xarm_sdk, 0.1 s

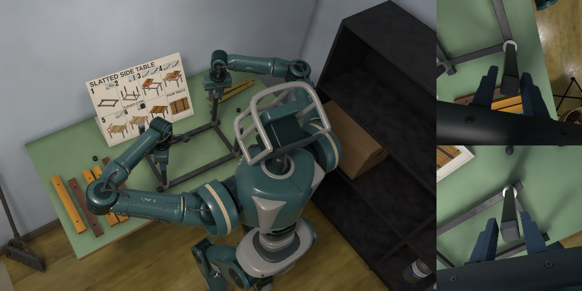R 530 -127 209, 1 0 -100, -33 -94 0, 32. L 356 220 209, 1 0 -100, -84 54 -1, 32. Base. Camera -361 558 1416, 45 -37 -81, -55 -83 7
right.set_servo_cartesian([529.5, -126.7, 209.2, -179.9, -0.4, -19.5])
right.set_gripper_position(244)
left.set_servo_cartesian([356.1, 219.8, 209.3, -179.6, 0.4, -122.8])
left.set_gripper_position(244)
base.move(0.0, 0.0, 0.0)

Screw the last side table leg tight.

right.set_servo_cartesian([529.5, -126.6, 209.2, -179.9, -0.4, -19.6])
right.set_gripper_position(0)
left.set_servo_cartesian([356.4, 219.9, 209.4, -180.0, 0.1, -122.8])
left.set_gripper_position(0)
